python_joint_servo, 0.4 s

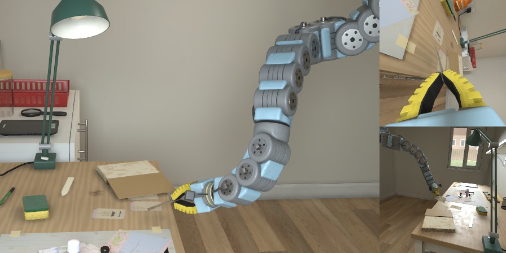R joints 16 26 -33 -14 -76 -27 63, 680 65 59, 60 -68 -42, 28 -31 91, 0. Torso joints 381. Base. Camera 905 1542 741, -16 -94 -30, -99 15 5
arm.servo_j([0.272, 0.456, -0.574, -0.248, -1.330, -0.470, 1.098])
arm.gripper.move(0.000)
torso.move(0.381)
base.move(0.000, 0.000, 0.000)

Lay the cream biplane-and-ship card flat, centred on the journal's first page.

arm.servo_j([0.241, 0.469, -0.548, -0.238, -1.316, -0.461, 1.038])
